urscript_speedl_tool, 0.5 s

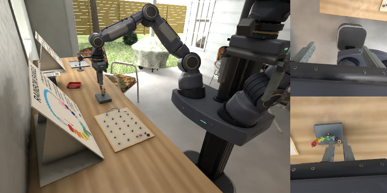R -236 364 841, 0 100 0, -53 0 85, 19. L 261 160 384, 0 100 0, -53 0 85, 110. Base. Camera 466, 2 47 88, 100 -5 0

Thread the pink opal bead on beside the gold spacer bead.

speedl(in_tool([-0.001, -0.017, -0.035, 0.00, 0.00, 0.00]), a=5) # right
rq_move(211) # right
speedl(in_tool([0.000, 0.000, 0.000, 0.00, 0.00, 0.00]), a=5) # left
rq_move(0) # left
set_base([0.000, 0.000, 0.000])
